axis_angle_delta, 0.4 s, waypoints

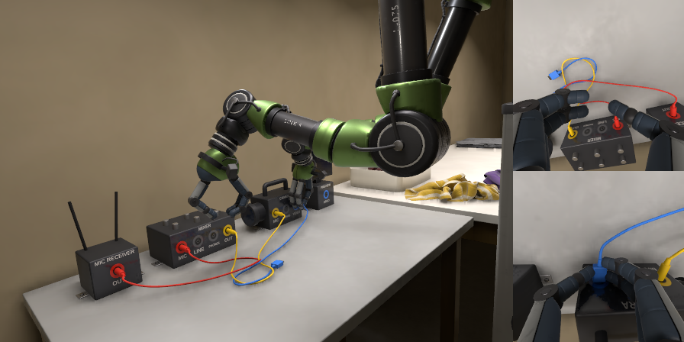R 541 -96 58, 12 8 -99, -13 99 6, 10, tips 0 -13 143, 12 12 146, -12 16 146. L 398 331 153, 0 0 -100, 34 94 0, 24, tips 0 21 130, 12 -20 130, -12 -20 131. Base. Camera -209 768 385, 73 -66 -18, -68 -73 -7

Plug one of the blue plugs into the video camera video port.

right position: 2.0 -0.1 0.5; rotation: 0.15 -0.97 -0.18 2.7; gripper: 0.0; thumb: 0.0 3.1 -2.0; index: 0.0 -2.7 -1.4; middle: 0.0 -2.9 -1.5
left position: 0.1 0.0 -0.1; rotation: -0.34 0.94 0.01 0.1; gripper: 2.4; thumb: 0.0 0.0 0.0; index: 0.0 0.1 0.0; middle: 0.0 0.0 0.0
